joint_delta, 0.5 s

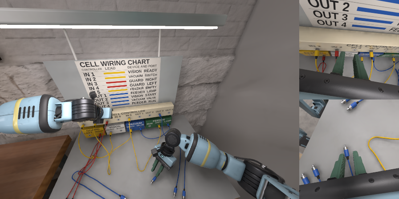R joints 49 26 -66 99 80 -84 -73, 310 -31 51, -37 39 -84, 72 70 1, 21. L joints 103 54 -103 121 48 -69 79, 506 233 255, 67 0 -75, 1 -100 1, 21. Torso joints 519. Base. Head 0 34. Camera 98 0 641, 83 0 -57, 0 -100 0

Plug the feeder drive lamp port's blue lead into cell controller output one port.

R476498483500476521490500 B500500500
